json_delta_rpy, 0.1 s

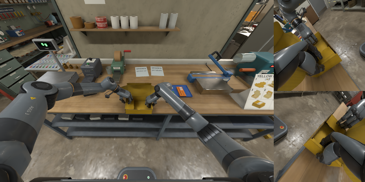R 577 -123 894, 7 -14 -99, -6 99 -15, 4, tips 16 40 121, 25 61 123, 6 61 122, -14 60 120. L 585 86 936, 0 -3 -100, 3 100 -3, 20, tips 18 -30 123, 25 -65 124, 6 -67 124, -14 -63 121. Base. Head 0 46. Camera 127 0 1536, 70 0 -72, 0 -100 0

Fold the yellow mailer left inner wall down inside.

{"right": {"position": {"x": 0.1, "y": -0.1, "z": -1.7}, "grip": 0.01}, "left": {"position": {"x": -0.5, "y": 1.5, "z": 1.3}, "rotation": {"roll": 2.8, "pitch": -0.2, "yaw": 0.5}, "grip": 0.50, "thumb": {"thumb_x": -0.1, "thumb_y": 2.1, "thumb_z": -0.4}, "index": {"index_x": 0.2, "index_y": -2.5, "index_z": 0.1}, "middle": {"middle_x": 0.0, "middle_y": -2.5, "middle_z": -0.1}, "ring": {"ring_x": -0.6, "ring_y": -2.6, "ring_z": 0.0}}, "base": {"forward": -0.1, "left": 0.0, "turn_left": 0.0}}
